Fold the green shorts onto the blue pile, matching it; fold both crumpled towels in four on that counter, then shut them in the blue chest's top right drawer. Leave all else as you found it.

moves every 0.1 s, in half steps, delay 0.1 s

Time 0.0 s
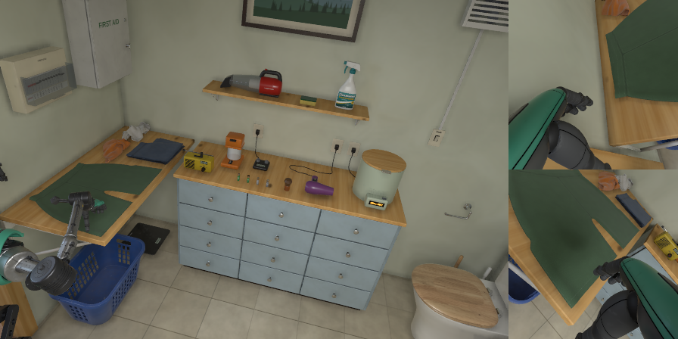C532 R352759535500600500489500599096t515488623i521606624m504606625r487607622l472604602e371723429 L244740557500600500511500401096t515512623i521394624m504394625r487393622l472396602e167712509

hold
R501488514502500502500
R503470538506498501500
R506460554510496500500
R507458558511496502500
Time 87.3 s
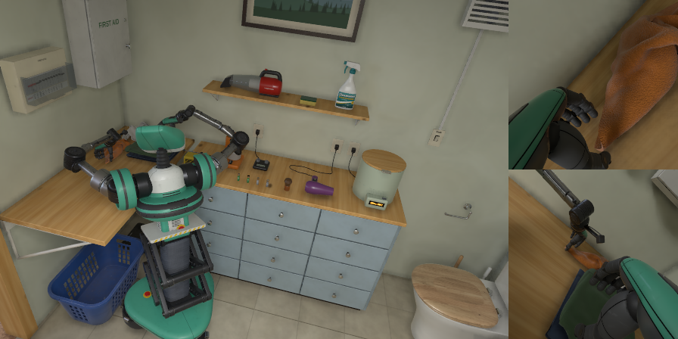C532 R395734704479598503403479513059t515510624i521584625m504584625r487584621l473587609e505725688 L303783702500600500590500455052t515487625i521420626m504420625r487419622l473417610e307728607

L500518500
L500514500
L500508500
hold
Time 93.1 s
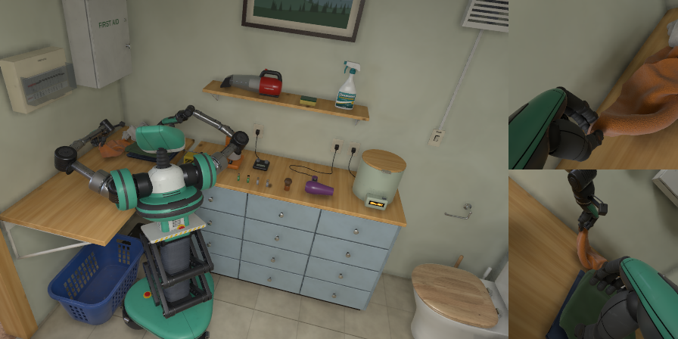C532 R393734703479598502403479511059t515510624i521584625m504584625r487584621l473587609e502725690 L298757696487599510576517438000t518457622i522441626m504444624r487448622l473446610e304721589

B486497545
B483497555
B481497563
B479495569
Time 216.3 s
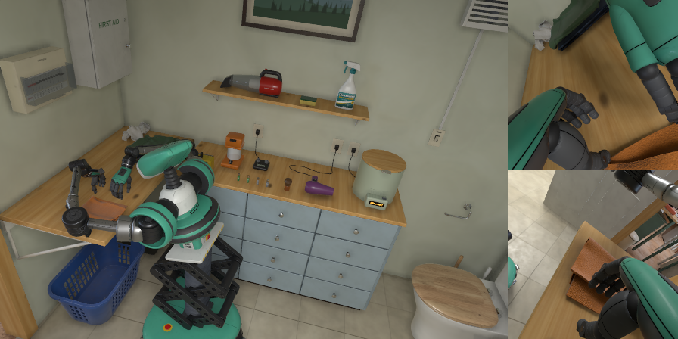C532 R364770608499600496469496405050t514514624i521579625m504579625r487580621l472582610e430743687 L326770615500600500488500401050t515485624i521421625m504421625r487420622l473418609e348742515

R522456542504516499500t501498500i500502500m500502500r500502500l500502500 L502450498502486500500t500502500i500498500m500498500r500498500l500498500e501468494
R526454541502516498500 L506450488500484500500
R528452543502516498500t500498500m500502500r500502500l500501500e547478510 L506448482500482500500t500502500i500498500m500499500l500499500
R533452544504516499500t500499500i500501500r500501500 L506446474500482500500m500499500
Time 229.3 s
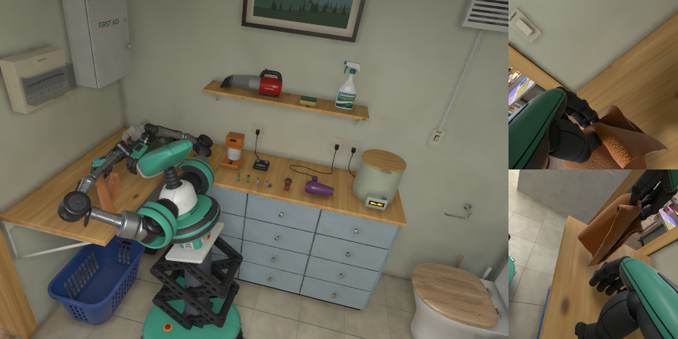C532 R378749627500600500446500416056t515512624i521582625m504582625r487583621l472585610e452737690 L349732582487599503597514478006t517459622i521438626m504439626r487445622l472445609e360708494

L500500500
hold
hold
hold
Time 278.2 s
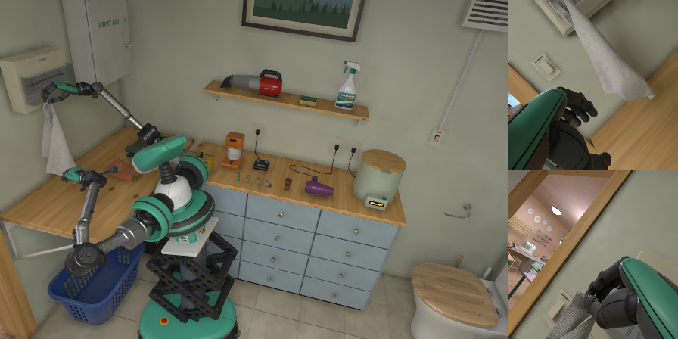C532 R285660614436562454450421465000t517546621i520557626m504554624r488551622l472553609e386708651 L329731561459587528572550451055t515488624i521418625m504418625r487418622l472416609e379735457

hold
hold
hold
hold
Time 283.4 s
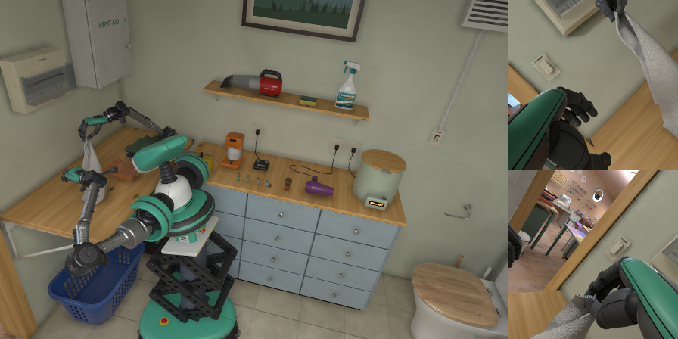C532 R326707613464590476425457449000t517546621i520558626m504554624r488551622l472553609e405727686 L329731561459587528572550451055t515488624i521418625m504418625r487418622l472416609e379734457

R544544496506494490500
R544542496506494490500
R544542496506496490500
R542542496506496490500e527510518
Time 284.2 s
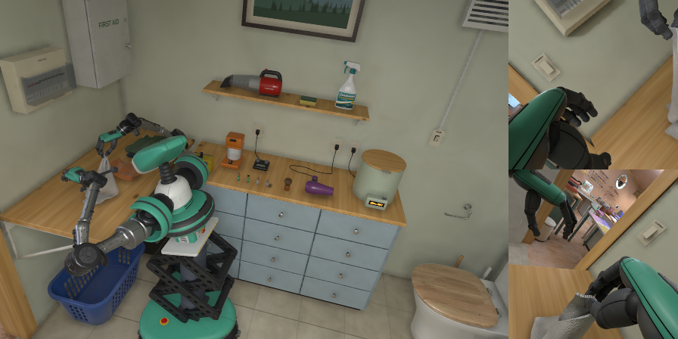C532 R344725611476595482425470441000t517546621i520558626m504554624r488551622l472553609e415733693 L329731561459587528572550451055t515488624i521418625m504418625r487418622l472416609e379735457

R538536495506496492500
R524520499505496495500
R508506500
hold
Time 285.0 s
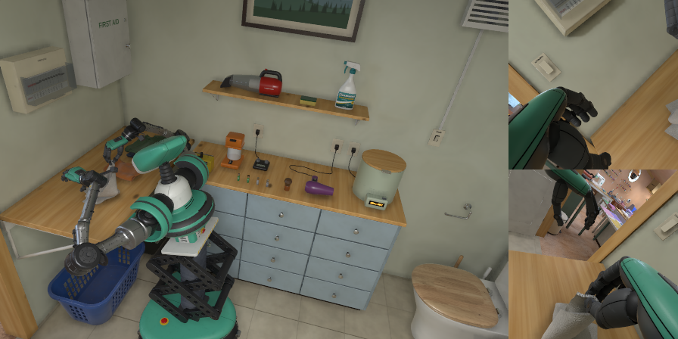C532 R351731611481597485425476438000t517546621i520558626m504554624r488551622l472553609e417734694 L329731561459587528572550451055t515488624i521418625m504418625r487418622l472416609e379735457

L478510513495520495500
L473514514492524494500
L473514516492524494500
L475516518494524493500
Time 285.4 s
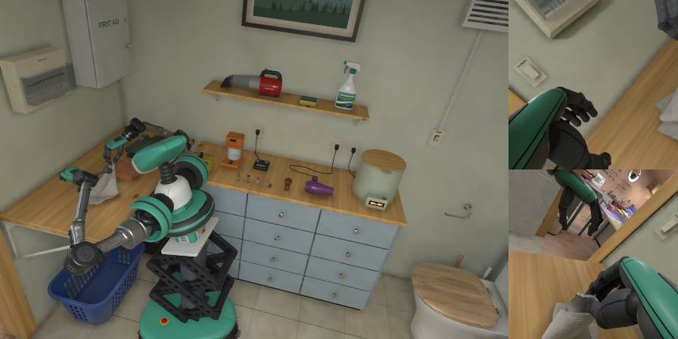C532 R351731611481597485425476438000t517546621i520558626m504554624r488551622l472553609e417734694 L324734565468590530564544437055t515488624i521418625m504418625r487418622l472416609e376735459

L477518518495524495500
L477518518495524495500
L477518518494524493500
L477518518492524494500
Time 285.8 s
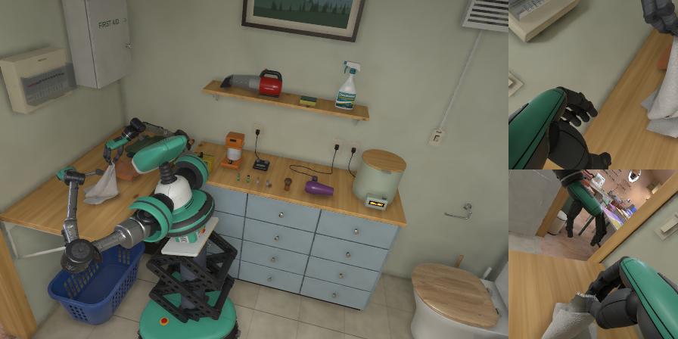C532 R351731611481597485425476438000t517546621i520558626m504554624r488551622l472553609e417734694 L318739569479593531552537423055t515488624i521418625m504418625r487418622l472416609e371735463

L478520519493524495500
L480522519493524497500
L480522519493524497500t500499500i500501500m500501500
L480524521491524498500
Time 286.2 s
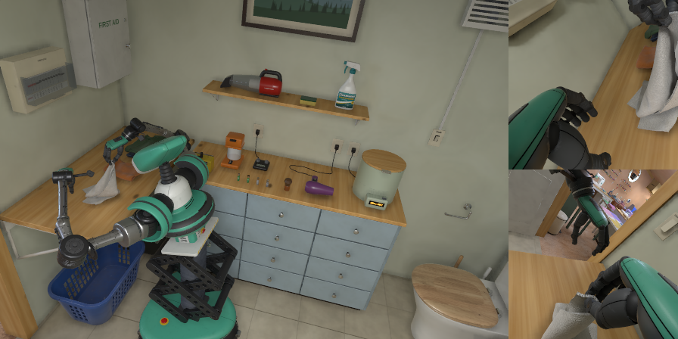C532 R351731611481597485425476438000t517546621i520558626m504554624r488551622l472553609e417734694 L314743573486595529539532414055t515488624i521418625m504418625r487418622l472416609e364736468

L483526522491524498500m500500501l500501500e472498529
L483526522491522498500m500501500
L483526522491522498500t500499500m500501500r500501500
L485530524491524498500
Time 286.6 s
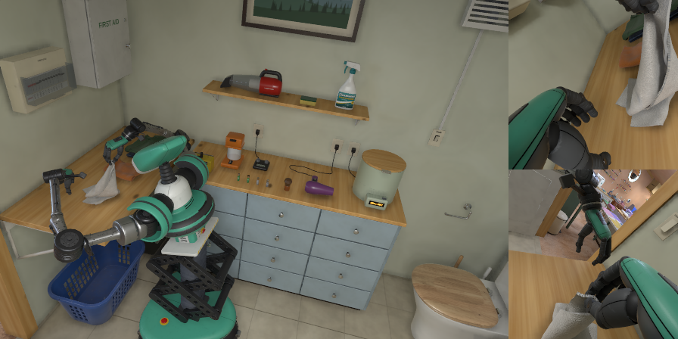C532 R351731611481597485425476438000t517546621i520558626m504554624r488551622l472553609e417734694 L310750578494597523521524405053t515487624i521419625m504419625r487419622l472417610e358736475

L485530524491524498500i500501500
L485532524491524498500
L487530524491522498500
L493518514496514499500
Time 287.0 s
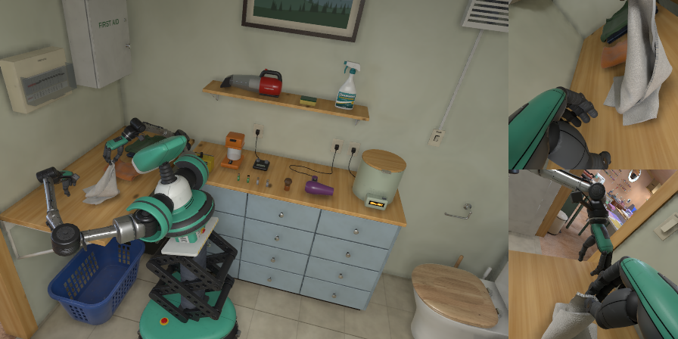C532 R351731611481597485425476438000t517546621i520558626m504554624r488551622l472553609e417734694 L307757583499598518506518402052t515487624i521420625m504419625r487419622l472417610e351738484

L499506504
hold
hold
L500498500
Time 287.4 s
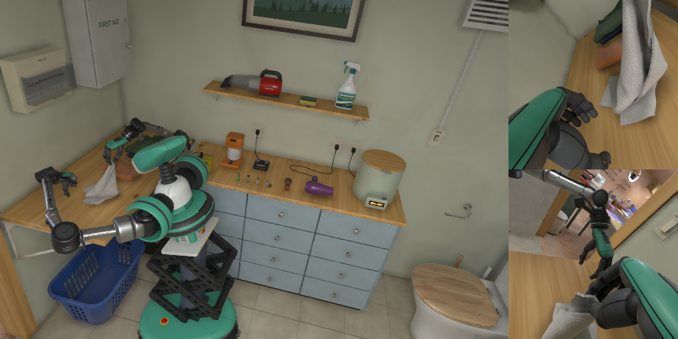C532 R351731611481597485425476438000t517546621i520558626m504554624r488551622l472553609e417734694 L307757583499598518504518402052t515487624i521420625m504419625r487419622l472417610e351739485

hold
R503500503 L500498502500498500500
R512504516500498500500 L499498504498488500500
R523508528502496498500 L500498510496478499500l500501500
R528512535502496498500 L501498512496472499500
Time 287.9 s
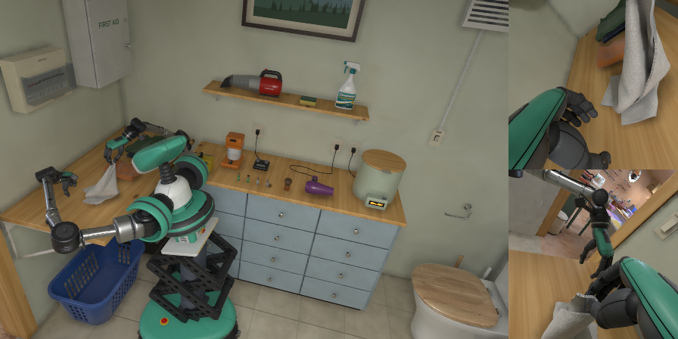C532 R353732614482597485426477437000t517546621i520558626m504553624r488551622l472553609e421736695 L307757584498599516513516402052t515487624i521420625m504419625r487419622l472417610e351737485

R527512537502496498500 L499500513498472498500e503482497
R526514535502496498500e551508515 L499500513498472498500
R524514533502496498500 L501498512496472499500t500499500r500501500
R524514533502494498500 L503498512496472499500m500501500
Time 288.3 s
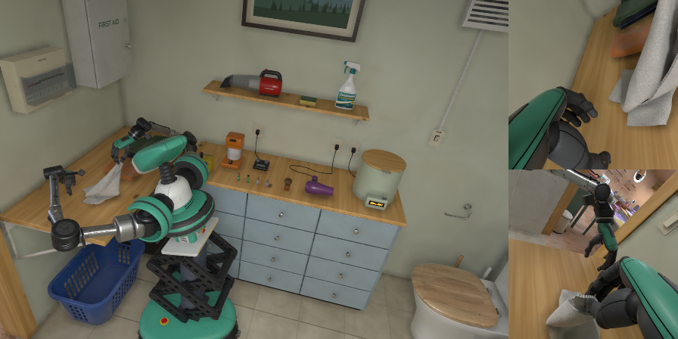C532 R359735622484598485427478435000t517546621i520557626m504553624r488551622l472553609e432738699 L306757587496599513534513407052t515487624i521420625m504419625r487419622l472418610e351733485

R524516533502494498500 L501500512496472499500
R523518536502496498500 L501500512496472501500
R523520538502496498500 L501498514498472500500
R525524537502496498500 L503498512498472498500i500501500
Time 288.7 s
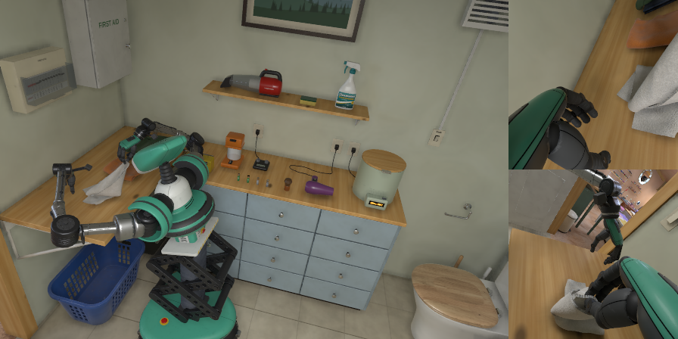C532 R364739630485598486430479432000t517546621i520557626m504553624r488551622l472553609e443740700 L306757589495599509553511416051t515486624i521420625m504420625r487420622l472418610e351730487

R525528539502496500500 L503500512495472497500
R523528540502496500500 L503500512495472497500
R523528538502496498500 L503500514497472497500t500499500
R520526532502496498500 L503502514499472496500
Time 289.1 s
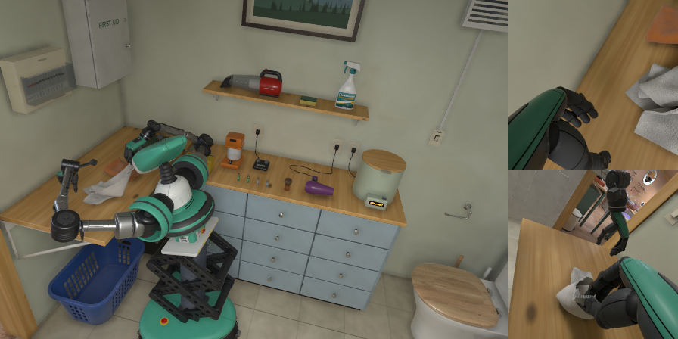C532 R368745637486598486431480430000t517546621i520558626m504553624r488551622l472553609e457740699 L307757592496600506568507427051t515486624i521421625m504420625r487420622l472418610e350727492

R514522527 L505504513497472497500e495480524
R511516520503498497500 L505508511497472497500e496480526
R507510513503496497500 L503508512497472497500r500501500l500501500
R504504507 L503508514497472497500m500501500
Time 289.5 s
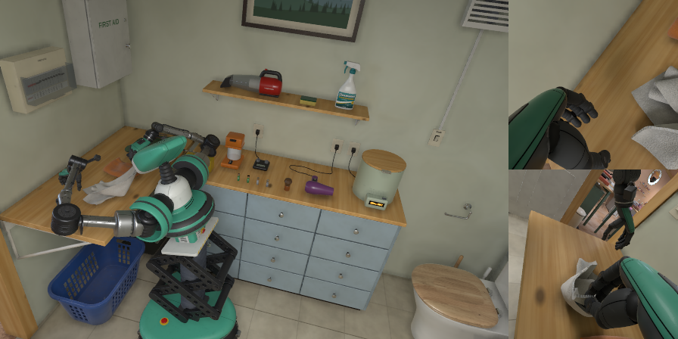C532 R372749643488598487433482428000t517546621i520558626m504553624r488551622l472553609e462739698 L308759594497600504583504444050t515485624i521421625m504420625r487420622l472418610e348724497

L503510514497472497500
L505512513499472496500
L505512513499472496500
L505514513497472497500
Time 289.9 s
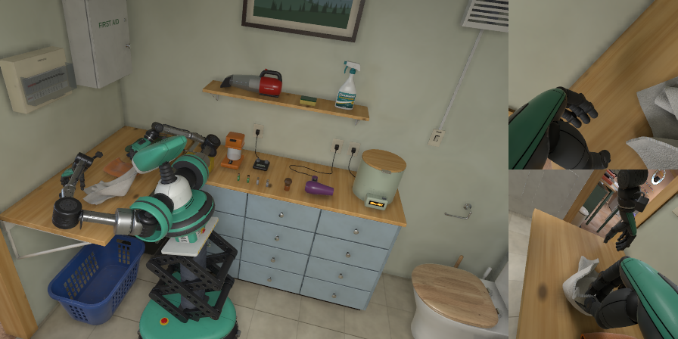C532 R372750643488599488433483427000t517546621i520558626m504553624r488551622l472553609e463739698 L309762598500600502594500465050t515485624i521421625m504421625r487421622l472419610e347722504

L505514513497472497500
L505514513497472495500i500501500e496488536
L507516513497472495500
L507516513499472496500
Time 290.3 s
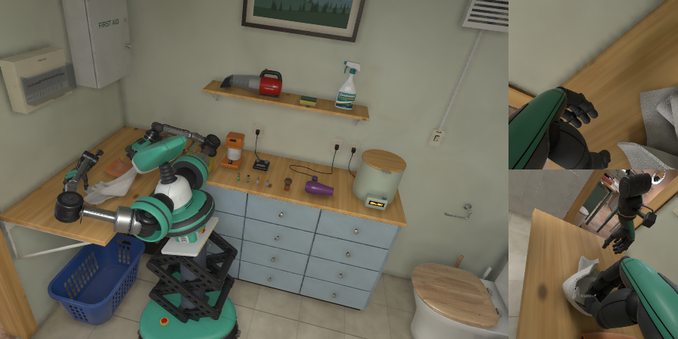C532 R372750643488599488433483427000t517546621i520558626m504553624r488551622l472553609e463739698 L310765601504600500599496486049t515485624i521421625m504421625r487421622l472419610e346720512

L507516511499474496500
L504510507498484498500
hold
hold
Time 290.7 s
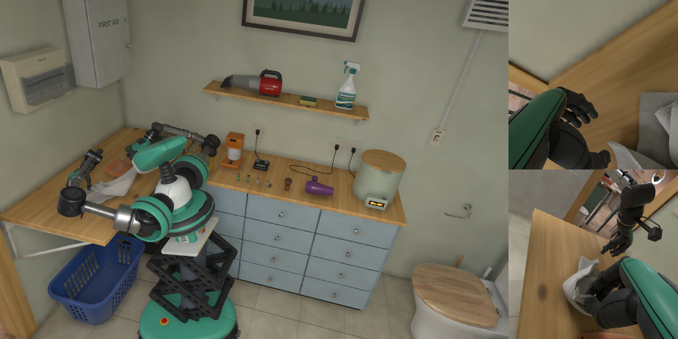C532 R372750643488599488433483427000t517546621i520558626m504553624r488551622l472553609e463739698 L311767602505600500600495499049t515485624i521421625m504421625r487421622l472419610e345720517

hold
hold
L504504499500516500500t500499500r500501500l500501500
L508510500500530498500
L510514500500536498500t500495500i500503500m500501500
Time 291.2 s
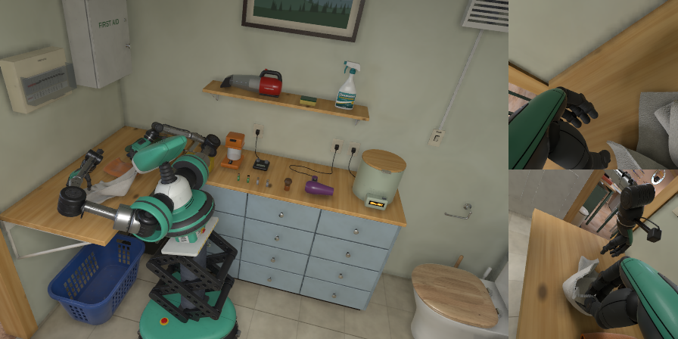C532 R372750643488599487433483427000t517546621i520558626m504553624r488551622l472553609e463739698 L311768602505600499599495491049t515485624i521421625m504421625r487421622l472419610e345722514

L510516500500538498500t500499500i500502500m500502500r500501500l500501500e500512471
L510516500500536500500t500496500i500503500e502508471
L508516500502536500500t500501500i500501500m500501500r500502500l500501500
L508518500502536498500m500501500
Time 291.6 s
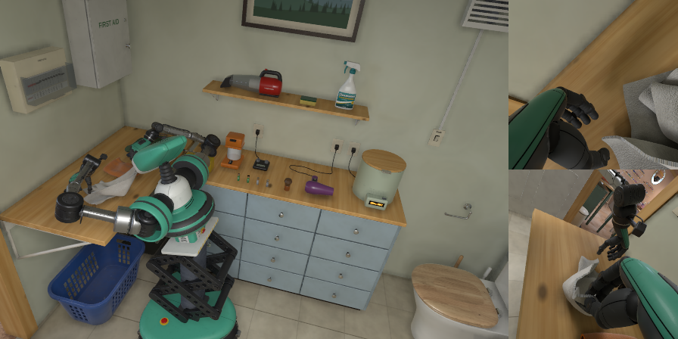C532 R372750643488599487433483427000t517546621i520558626m504553624r488551622l472553609e463739698 L314772602505600497593494464043t515482624i521424625m504423625r487422622l472420609e345724509

L506520499500534498500t500501500l500501500
L504524499500526498500
L506528501500518498500
L506530501500512498500m500501500
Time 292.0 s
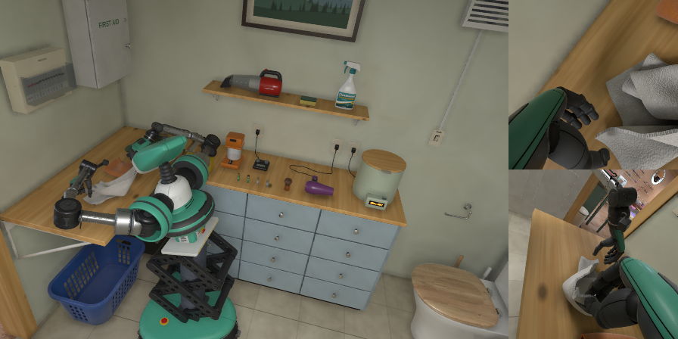C532 R372750643488599488433483427000t517546621i520558626m504553624r488551622l472553609e463739698 L315778602506600496582492443044t515483624i521424625m504424625r487423622l472421609e345729505

L504530499500510500500t500499500i500501500m500501500l500501500
L504526499500512500500
L502518500500512498500
hold
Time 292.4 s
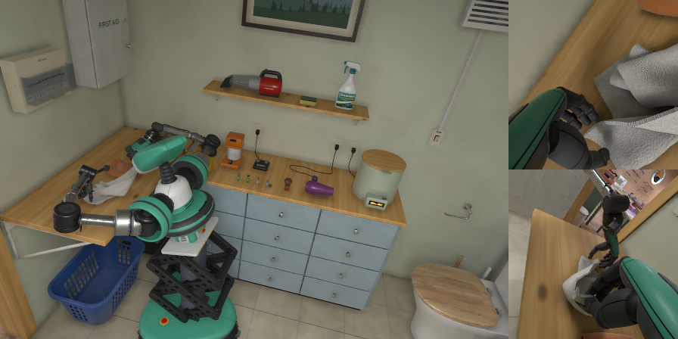C532 R372750643488599488433483427000t517546621i520558626m504553624r488551622l472553609e463739698 L316783602506600495577492436042t515482624i521425625m504425625r487423622l472422609e344732504

L500500500500502500500
hold
Lt500499500r500504500l500504500
L500500500t500493499i500504500m500502500
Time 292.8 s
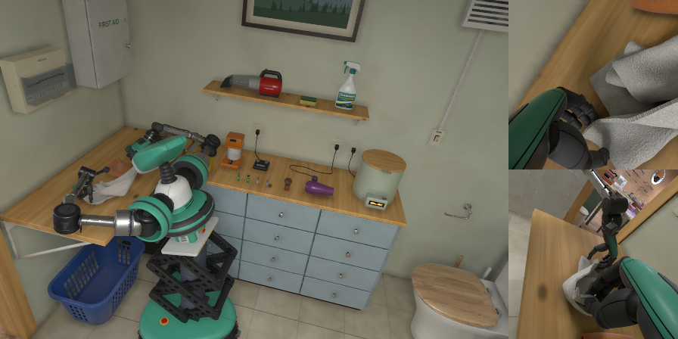C532 R372750643488599488433483427000t517546621i520558626m504553624r488551622l472553609e463739698 L316783602507600494575491435042t515482624i521425625m504425625r487424622l472423609e344732504

Lt500498500i500502500l500501500
Lt500495500i500503500l500501500
L502500500t501487497i500507498m500504499
Lt500498500i500502500m500501500
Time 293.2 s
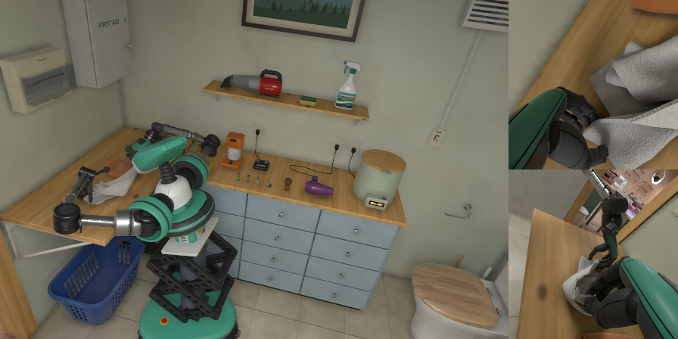C532 R372750643488599488433483427000t517546621i520558626m504553624r488551622l472553609e463739698 L316784602507600494575491435030t515474624i521430625m504427625r487427622l472426609e344732504

Lt500494499i500504500m500503500r500504500l500504500
L500500500t499504502i500500501m500503501
Lt500496500i500503500m500502500
Lt500503501i500499500m500501500
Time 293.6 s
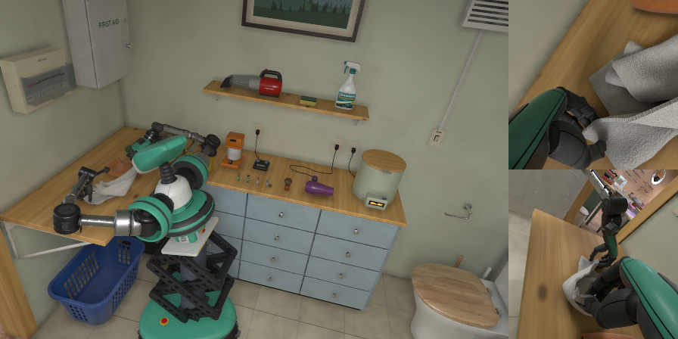C532 R372750643488599488433483427000t517546621i520558626m504553624r488551622l472553609e463739698 L316784602507600494576491435024t515471624i521433625m504431625r487431622l472429609e344732504

Lt500501500i500501500m500502500r500504500l500504500
Lt500495499i500503500m500502500
Lt500499500i500501500l501502500
Lt500498500i500501500m500501500l501501500
Lt501490497i500505498m500504499
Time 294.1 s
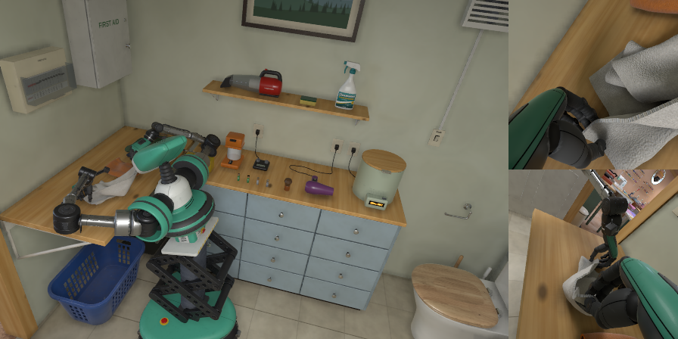C532 R372750643488599488433483427000t517546621i520558626m504553624r488551622l472553609e463739698 L316784602507600494576491435021t515469624i521435625m504433625r487435622l473433609e344732504

Lt500501500i500501500m500501500
Lt500496499i500503500m500501500r500504500l500503500
Lt499505502i500498501m500501501r500503500
Lt500502501i500499500m500501500r500503500
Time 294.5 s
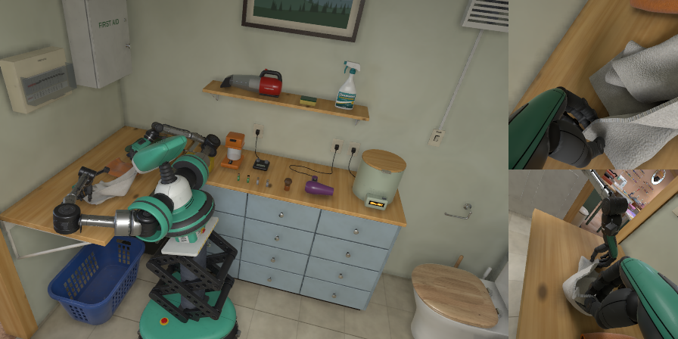C532 R372750643488599488433483427000t517546621i520558626m504553624r488551622l472553609e463739698 L316784602507600494576491435017t515467624i521437625m504435625r487438622l473436609e344732504

Lt501492498i500504499m500503499
Lt500500501i500501501m500503500
Lt500497500i500501500m500501500
Lt501490497i500505498m500504499r500503500l500504500
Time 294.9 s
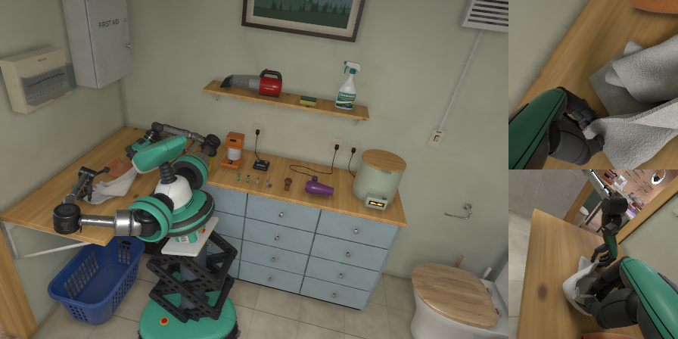C532 R372750643488599488433483427000t517546621i520558626m504553624r488551622l472553609e463739698 L316784602507600494576491435013t515465624i521438625m504438625r487439622l473436609e344732504

Lt500502500i500501500m500501500r500500499l500501500
Lt499502501i500502501m500504500r500502500l500503500
hold
Lt500494499i500502499m500501500r500504500l500504500
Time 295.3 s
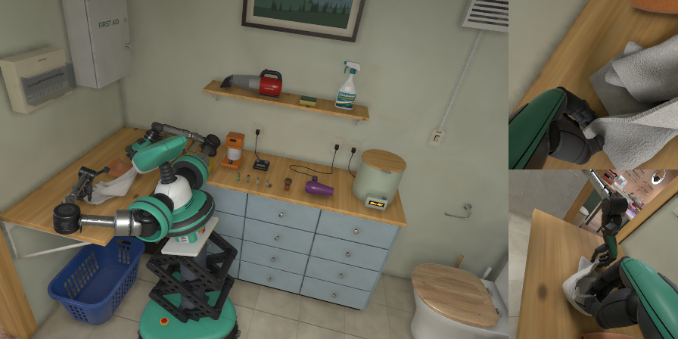C532 R372750643488599488433483427000t517546621i520558626m504553624r488551622l472553609e463739698 L316784602507600494576491435008t515464624i521442625m504442625r487441622l473440610e344732504

Lt502483494i499508497m500504499r500505500l500504500
Lt503476490i499511495m500506497
hold
Ll500501500
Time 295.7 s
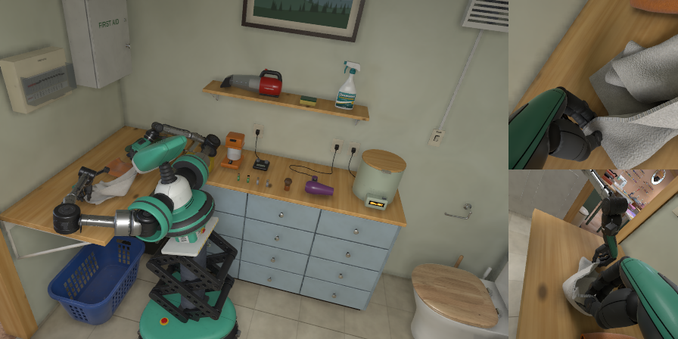C532 R372750643488599488433483427000t517546621i520558626m504553624r488551622l472553609e463739698 L316784602507600494576491435000t516456622i521442624m504444624r487446622l473444610e344732504

Li500511496
Lr500501500
Ll500501500
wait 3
R500488492500498500500 L496480501502504502500
R500478484500496500500 L491462504503506503500e503482497
R499474480500494500500 L489454505503506505500
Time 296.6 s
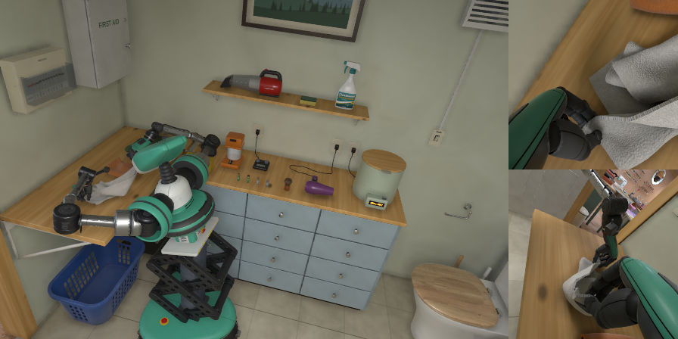C532 R372747642489599487434483427000t517546621i520558626m504553624r488551622l472553609e460740699 L315780603505600496574493433000t516456622i521442624m504444624r487447622l473445610e345730504

R501474479500494500500 L489454505503508505500
R500472475500494500500 L489452505505508503500
R500474473500494500500 L487454505505508503500
R498474474500494500500 L487452505505508505500
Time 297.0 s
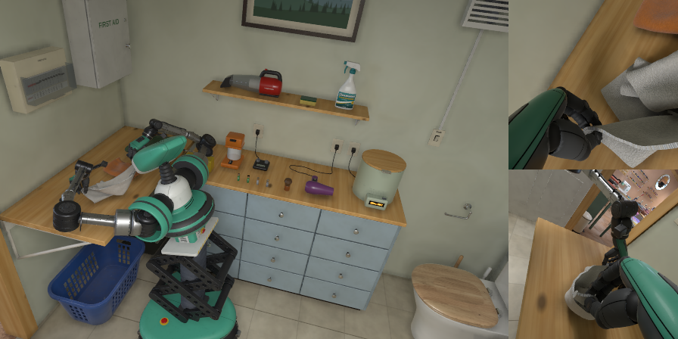C532 R372742636489599487438483423000t517546621i520558626m504553624r488551622l472553609e452740700 L312770604502600498570497429000t516456622i521442624m504444624r487447622l473445610e345728504

R500474473500494500500 L487452507503508505500
R499474469498492500500e463492500 L485450507505510503500e503484503
R501474467498492500500 L483448508507512503500
R500472463500492500500 L481444508507514505500
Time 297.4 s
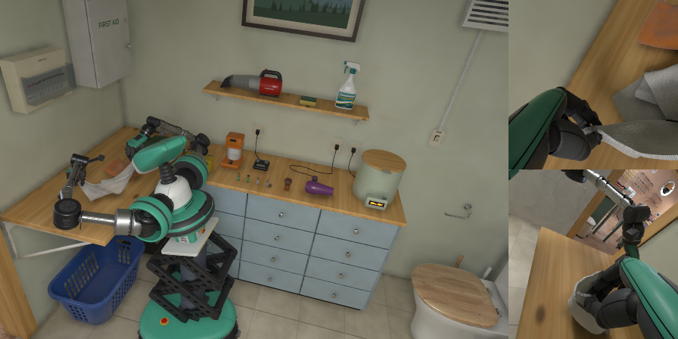C532 R372736630490598486442482420000t517546621i520558626m504553624r488551622l472553609e444739700 L308759606499600502564502424000t516456622i521442624m504444624r487447622l473445610e346725505

R499472459500490500500 L479444509505514505500
R498474457500490500500 L477444509505514505500i499512496
R498474457500490500500 L480446511507514505500
R500474457500490500500 L480446511507514505500
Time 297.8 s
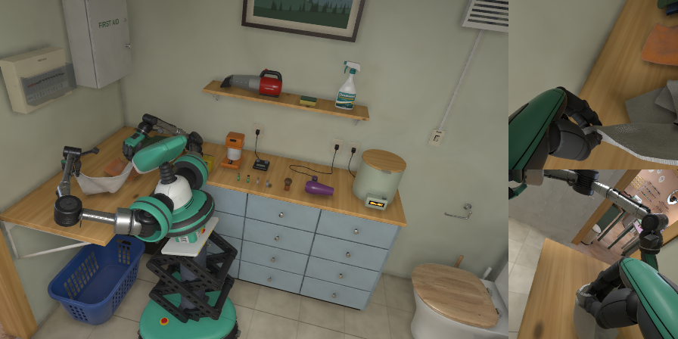C532 R371730621491599485448483416000t517546621i520558626m504553624r488551622l472553609e432737699 L304747608496600507555508417000t516456622i521442625m504444624r487447622l473445610e345724508

R501474459500492500500 L479446509507512505500m500504499
R499476461498492500500 L483450508507512505500e501488514
R500478463498490500500 L485454507505514505500t502482492e502488516
R500480465500492500500 L487456507505512503500r500501500l500501500e502490516
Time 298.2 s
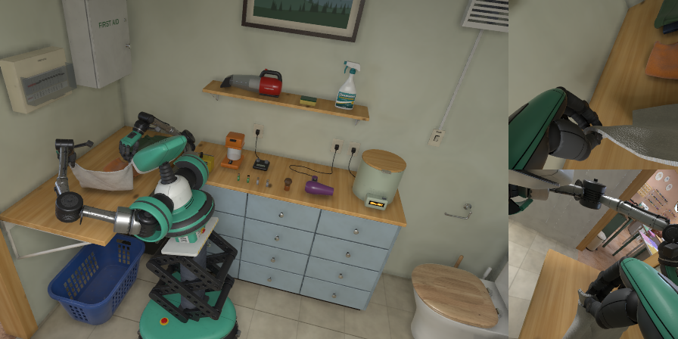C532 R371726613492598485453483413000t517546621i520558626m504553624r488551622l472553609e422734695 L300737610494599512548513413000t516456622i521443625m504445624r487447622l473445610e345722512

R501480467500494500500 L489458505505508503500m501504498
R499482469500494500500 L489460505505506503500i499513495
R499480469500494500500 L489460505504506501500
R500482471500494500500e478482486 L489464505502506502500
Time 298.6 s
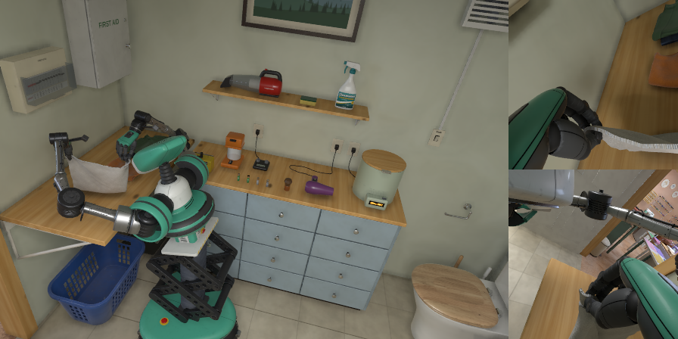C532 R371721605493599485458483411000t517546621i520558626m504553624r488551622l472553609e414731692 L297727611494599516541517410000t516456622i521442625m504445624r487447622l473445610e346719516

R500484471498492502500 L491466504502508502500
R500484473498492502500 L493464504503508503500
R500484475500494500500 L493468504503506503500
R499486476500494500500 L493470504504506501500
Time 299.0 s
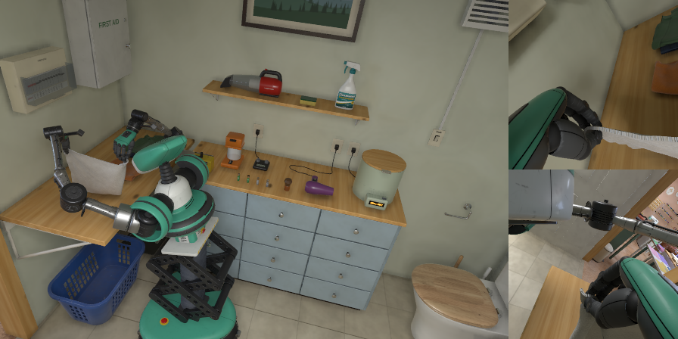C532 R371718599493598484463483409000t517546621i520558626m504553624r488551622l472553609e409727688 L295720613493598518536519409000t516456622i521442625m505445624r487447622l473445610e347717521

R501488477500494500500 L494474501504506501500
R501492485 L496484501502504502500
hold
hold
